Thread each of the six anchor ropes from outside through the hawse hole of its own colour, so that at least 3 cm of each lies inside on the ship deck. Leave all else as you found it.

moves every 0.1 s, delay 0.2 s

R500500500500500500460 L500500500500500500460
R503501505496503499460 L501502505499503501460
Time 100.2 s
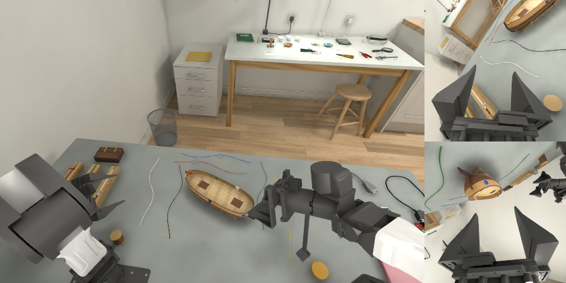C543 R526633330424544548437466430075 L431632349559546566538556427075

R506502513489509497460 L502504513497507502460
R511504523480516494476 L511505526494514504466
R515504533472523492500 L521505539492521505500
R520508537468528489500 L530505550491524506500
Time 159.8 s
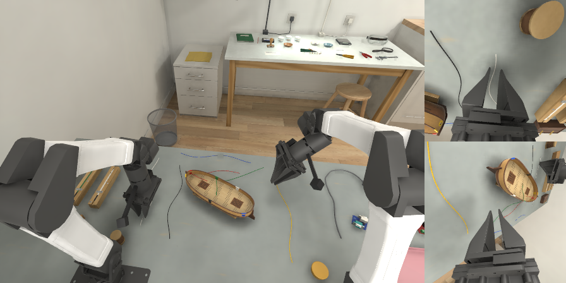C543 R544638354431572495428431496014 L440662338500600490402502518020

hold
L498512503501501499486
hold
L500512502
L500512502501500499500
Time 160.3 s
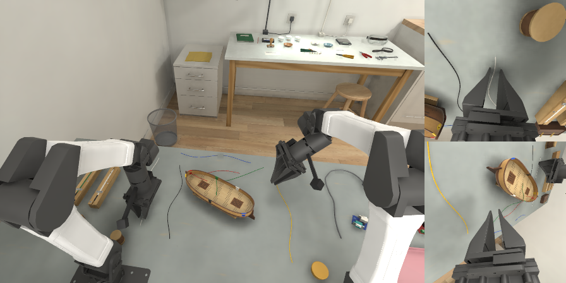C543 R544638354431572495428431496014 L440663338500600491402501518003

L501511502
L502503501
L504495500501499499500
L504493500
L504491500500499499497
L504488501501499499500
L504483503502499499506
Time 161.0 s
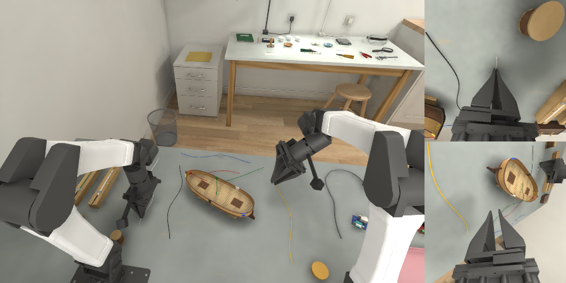C543 R544638354431572495428431496014 L440662338499600490402501518000

L504478503
L504473503
L503468502
L502466500
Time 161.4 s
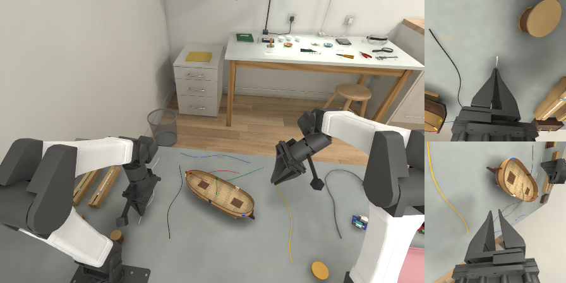C543 R544638354431572495428431496014 L440659339500600492402501518002

L502468496
L501472494
L501479493
L501485494
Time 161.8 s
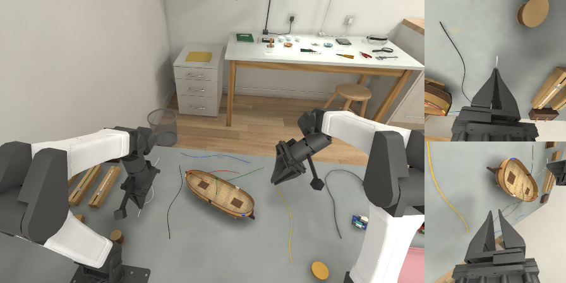C543 R544638354431572495428431496014 L441652341500600494402501518002

hold
hold
hold
L503490501502499499500
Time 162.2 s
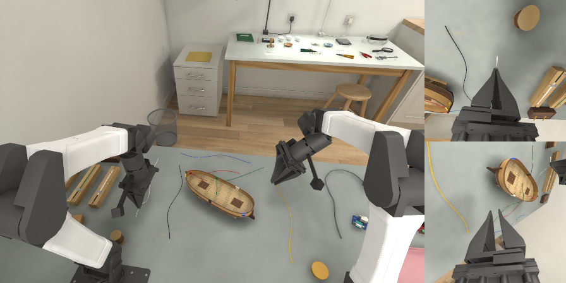C543 R544638354431572495428431496014 L440650339500600491402501518002

L505482506506496497500
L509470512511492494500
L513454523517490491500
L516441533522490488500
L519436544525491486500
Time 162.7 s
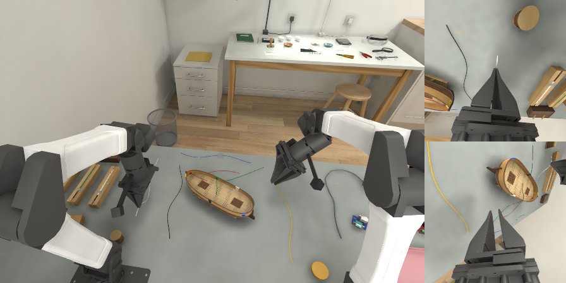C543 R544638354431572495428431496014 L441647341501600496401502516002

L520438551526493485500
L523446556523494484500
L526454561520495484500
L526458567518496484500
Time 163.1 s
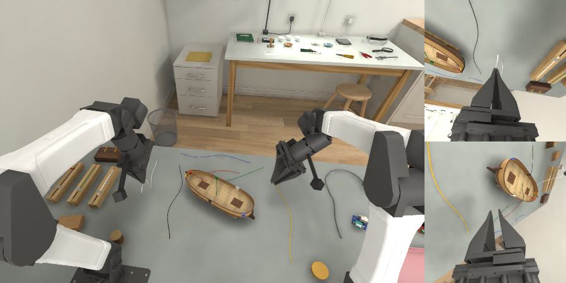C543 R544638354431572495428431496014 L447628356514596524401511510002

L527460572518498485500
L531461571517500485500
L538461567516503485500
L549465562514506485500
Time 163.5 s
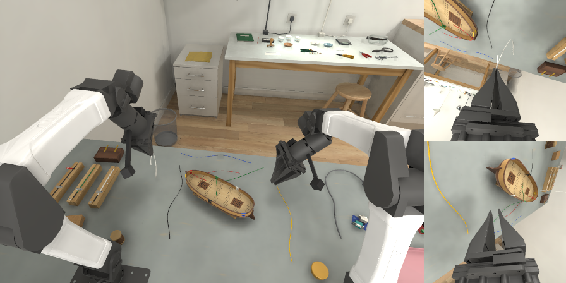C543 R544638354431572495428431496014 L453618371523590537403520511002

L559473556510508486500
L568486540503512487500
L572498524496514489500
L574507512492515490500
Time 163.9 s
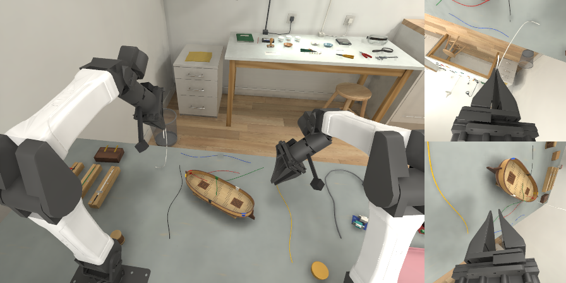C543 R544638354431572495428431496014 L464608387535582546406529519002

L575514503490515491500
L575521493487515492500
L574528484485515493500
L571535476482514495500
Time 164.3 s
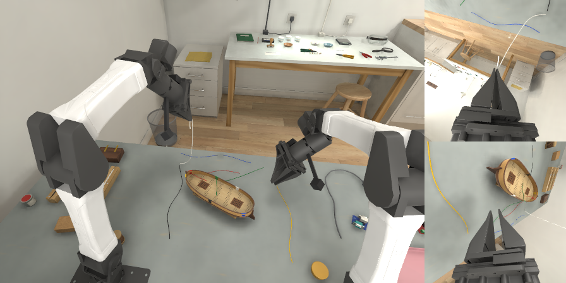C543 R544638354431572495428431496014 L485610393547580537413537531002

L568540469480514497500
L562544465478513499500
L555548462476511500500
L546551459475510502500
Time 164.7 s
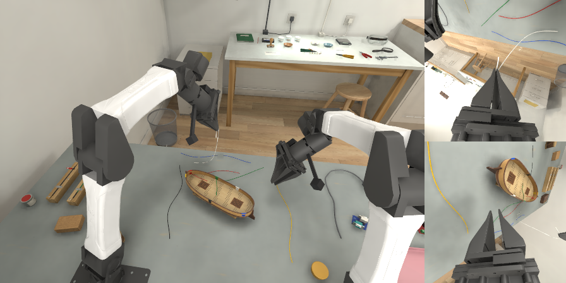C543 R544638354431572495428431496014 L505619388554582519419545539002

L537554458474508504500
L530558460476507504500
L523557464479505503500
L515535471486503500500
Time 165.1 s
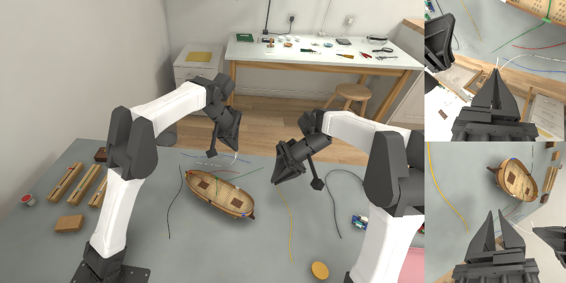C543 R544638354431572495428431496014 L520636377552585493422551538002

L508512478493502498500
L506498486498501496500
L506491492
hold
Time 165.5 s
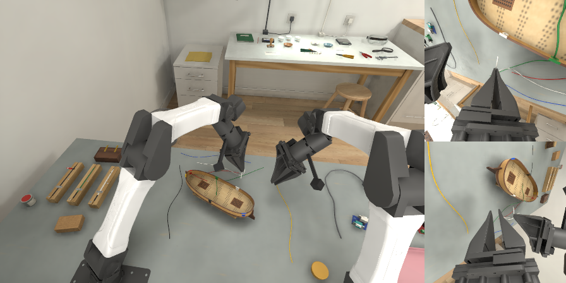C543 R544638354431572495428431496014 L521645369549585482422552534002

hold
hold
hold
hold
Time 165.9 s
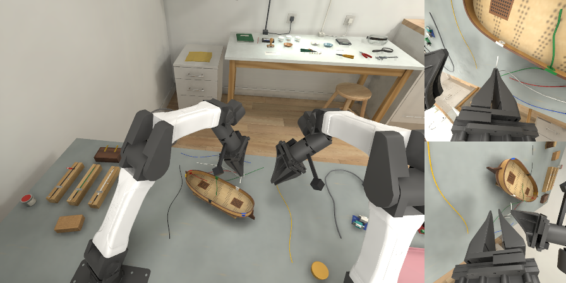C543 R544638354431572495428431496014 L521646368549585481422553533002

hold
L500495499499503496500
L494504499496506497500
L492506498494510495500
L493507494492513493500
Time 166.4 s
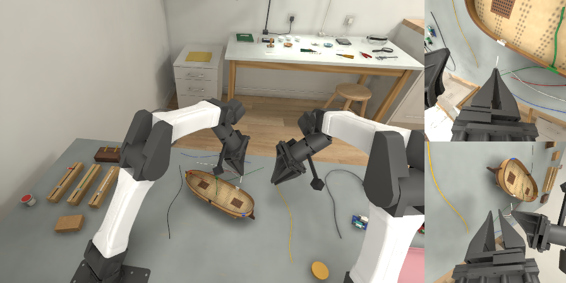C543 R544638354431572495428431496014 L521646369550584481423554534002

L494508492491514491500
R500491494 L496507490490515489500
L497504489491514489500
L499501491492511490500
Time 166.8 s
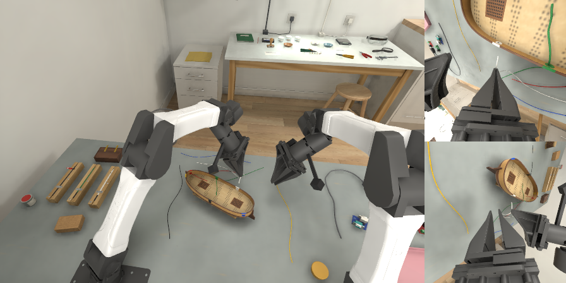C543 R544638354431572495428431496014 L520647368552580471430560540002

hold
hold
hold
hold
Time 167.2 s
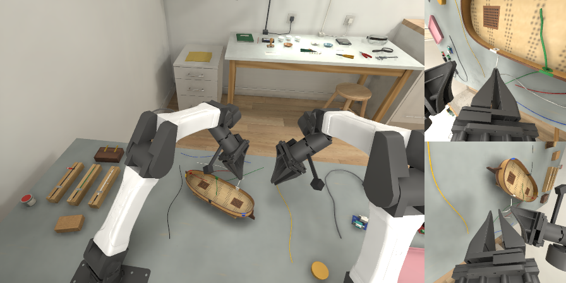C543 R544638354431572495428431496014 L520647366555575463438566543002

L499504500497501499500
hold
L499504499
L500502493498503501500
L502500487499505501500
L503499485
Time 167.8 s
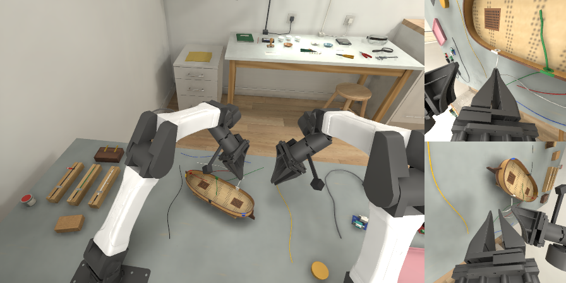C543 R544638354431572495428431496014 L520646365556574463440567543002

hold
hold
hold
hold
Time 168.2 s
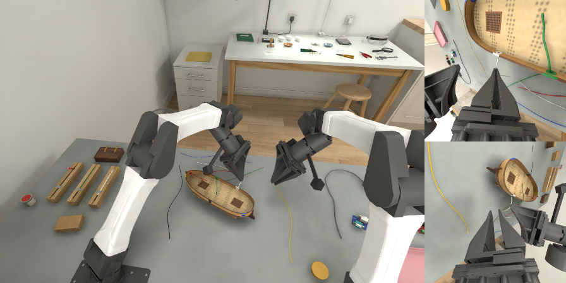C543 R544638354431572495428431496014 L521646363555574461441567545002

hold
L494498500498499502500
L490497503498497502500
L489496504
L490496503
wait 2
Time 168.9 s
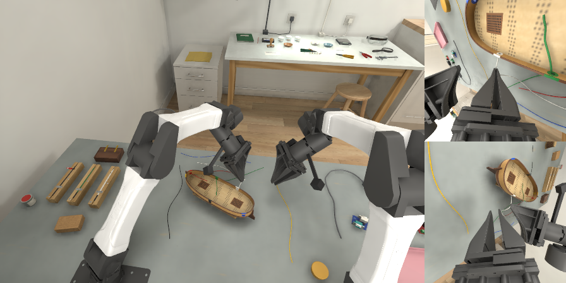C543 R544638354431572495428431496014 L520646364555574462440567544002

hold
L498497494499502501500
L500497490499504500500
L501498488
L499498489500505500500
L499498489
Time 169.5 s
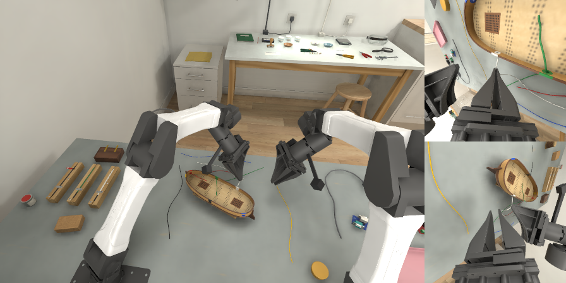C543 R544638354431572495428431496014 L519646364555574461440567544002

L498497489499505501500
L497497488499505501500
L496497488498505501500
hold
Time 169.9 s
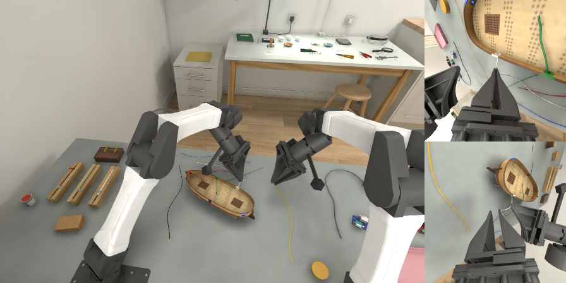C543 R544638354431572495428431496014 L520646363554574460442567546002

hold
L498497492
hold
L498498492499502501500
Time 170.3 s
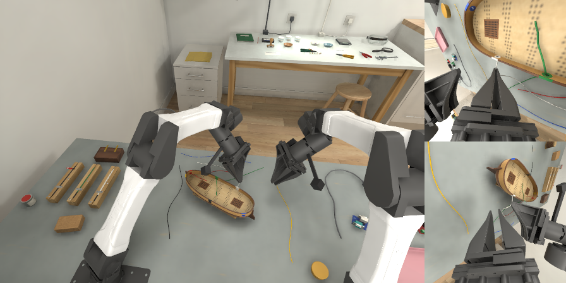C543 R544638354431572495428431496014 L519646362553574459442567547002

L496500491501504504500
L493503489502506507500
L490504486502508508500
L489502485501508508500
L489498489499505506500
L489494494496502503500
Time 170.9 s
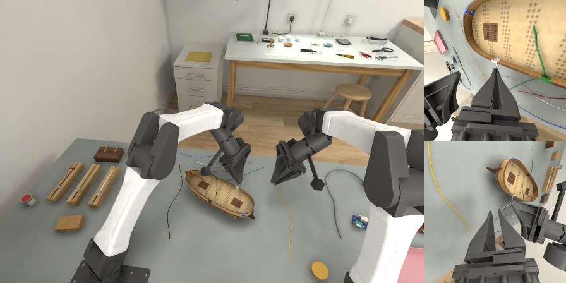C543 R544638354431572495428431496014 L518647360549576458442565550002

L491493497496500501500
hold
hold
L495494498498500500506
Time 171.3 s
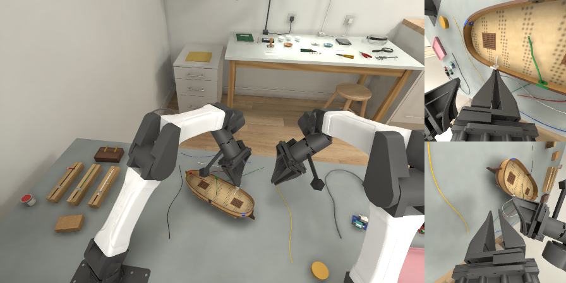C543 R544638354431572495428431496014 L516647358546577456441564550002

hold
hold
hold
L496494498
L498494499
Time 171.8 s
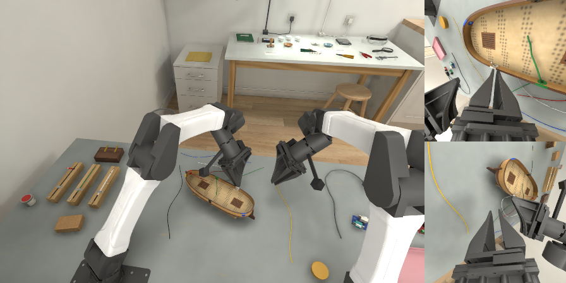C543 R544638354431572495428431496014 L516647359546577456441564550006

L500494502498501501500
L502491504499501500500
L503489506500501499500
L501494504
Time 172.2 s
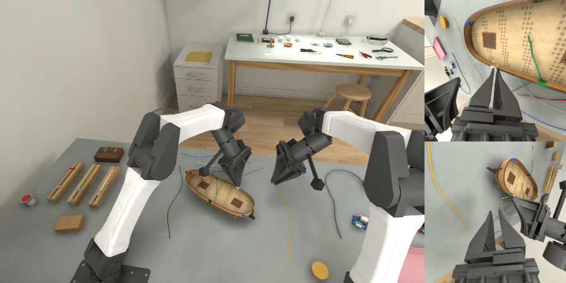C543 R544638354431572495428431496014 L517644360547577457442563551006

L498501500
hold
hold
L500500498503498503514
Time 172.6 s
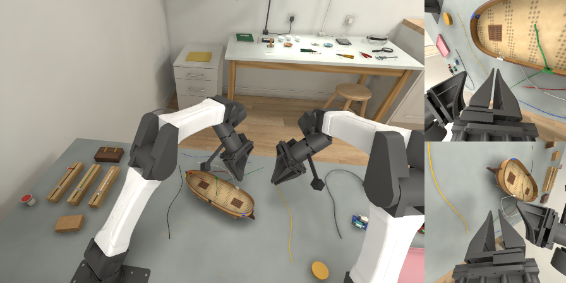C543 R544638354431572495428431496014 L518642361547577458443563552006

L502494498509496505500
L501495495515494510500
L498494493520492514500
L499490493525492516500
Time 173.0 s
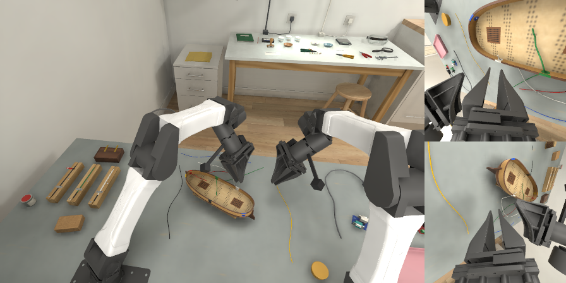C543 R544638354431572495428431496014 L517644359545580460439560551020

L498490494526490517500
L495493492523488519500
L492493489522487520500
L489492486520486521500
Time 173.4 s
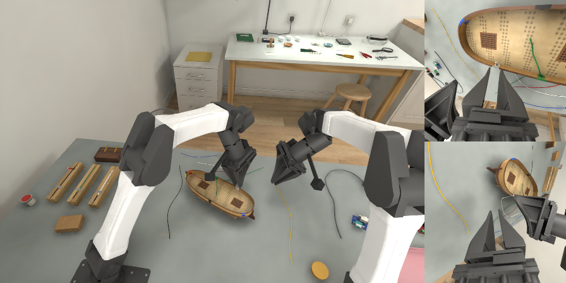C543 R544638354431572495428431496014 L517644359534592483429537560020

L488490484519486520500
L487489483516488518500
L487487484512490514500
L487486485507492510500
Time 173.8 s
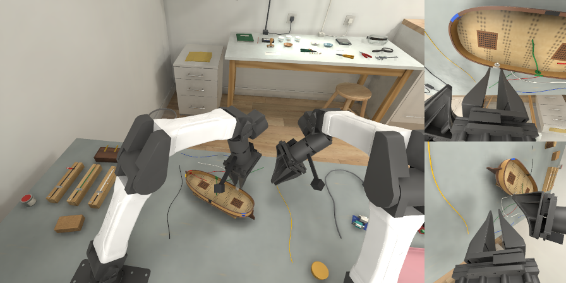C543 R544638354431572495428431496014 L517645358517598508419510557020

hold
hold
hold
L493489504505496499500
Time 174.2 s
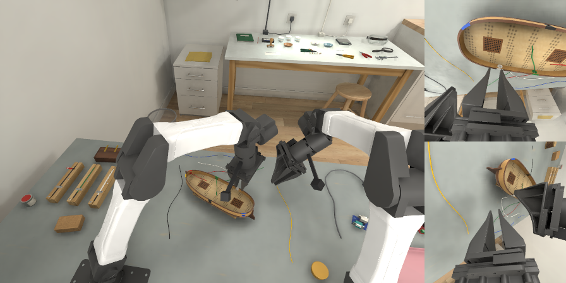C543 R544638354431572495428431496014 L515645355511599511416503554020

L493490509507495496500
L490492509509495496500
L490495509510496495500
L495498510
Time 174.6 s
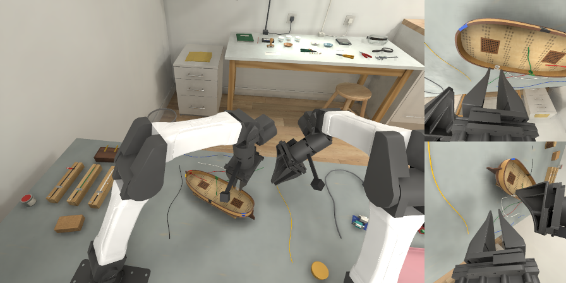C543 R544638354431572495428431496014 L513645354510599512415502553020

L500502510
L506502508505497494500
L509501505502499493500
L508498504502502494500
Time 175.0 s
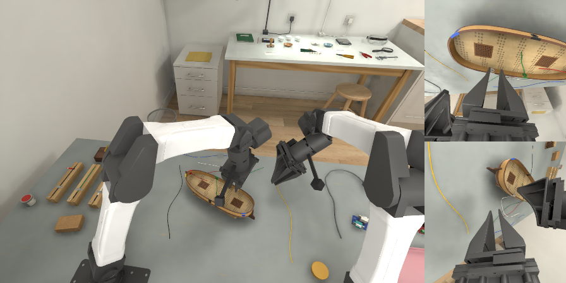C543 R544638354431572495428431496014 L511647355510598516414501552020

L506496504502505495500
L504495504
hold
hold
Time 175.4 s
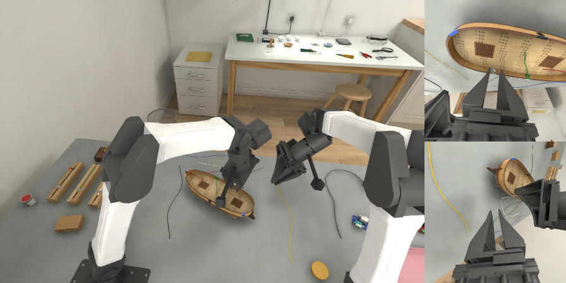C543 R544638354431572495428431496014 L512648355512598517415502553020

L503495502501502496497
L503495502501502496496
L503495502501502496497
hold
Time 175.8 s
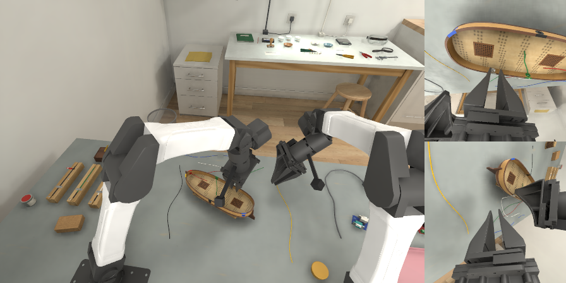C543 R544638354431572495428431496014 L512648355513598516416502555016

L503495502501501496497
hold
L502495502501501496497
hold
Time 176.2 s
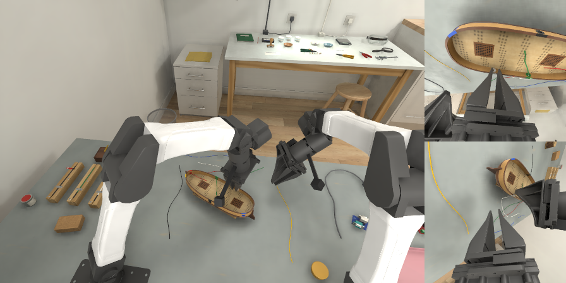C543 R544638354431572495428431496014 L512648355513598516417502555011

L502495502501501497497
hold
hold
L500494503
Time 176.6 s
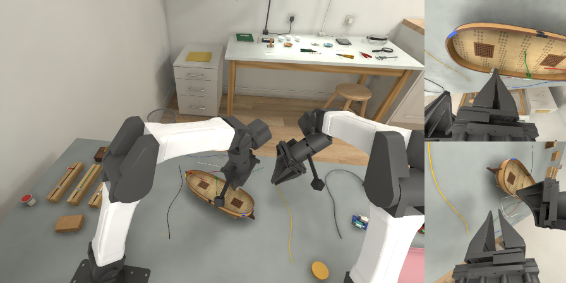C543 R544638354431572495428431496014 L512648355513598516417502555000

L496492503
L489492503
L482491502
L477491502
L476490504502501495500
L476493506
L478495507
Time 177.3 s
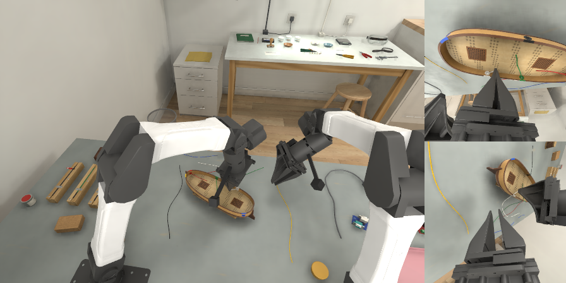C543 R544638354431572495428431496014 L505648355511598515416501555000

L482497507
L487496507503502495514
L492490505502502495500
L496483503501502496500
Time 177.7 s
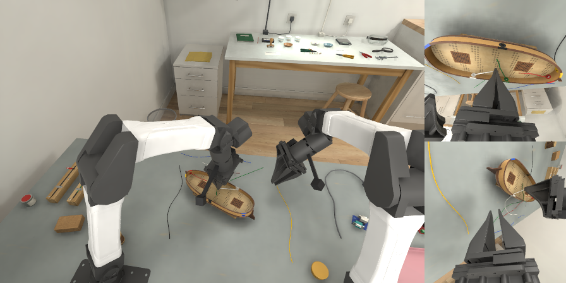C543 R544638354431572495428431496014 L497649356512598515416502554010

L499481502
L499482501501502497500
L499481501
L499477501
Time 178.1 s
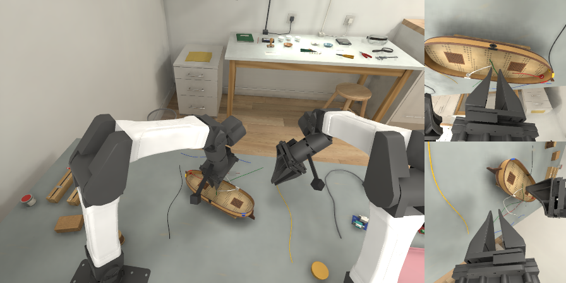C543 R545638354431572495428431496014 L496648356513598515416502555014

L498470500
L497463499
L496461498
L495464497
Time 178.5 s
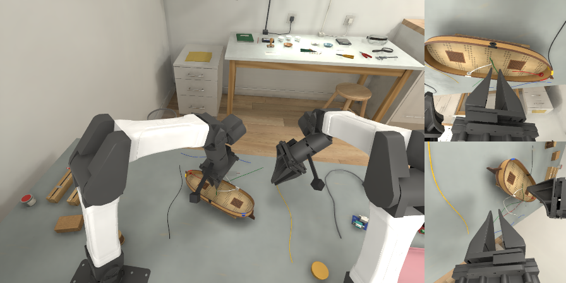C543 R545638354431572495428431496014 L496645357513598515417502555014

L495472496
hold
hold
hold
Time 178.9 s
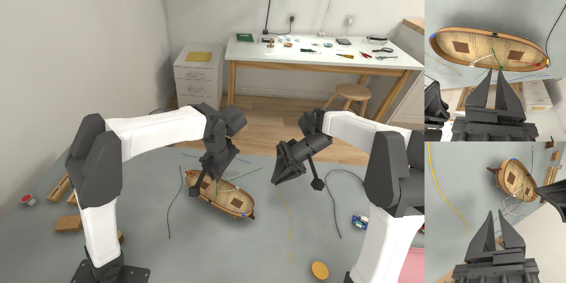C543 R545638354431572495428431496014 L496639357514598516417503555014

R494495498507497498500 L496491495500493496506
R487498501514493494500 L493496490499486493500
R475498502524489490500 L479500478497476492500
R464496504533485488500 L465507466495468492500
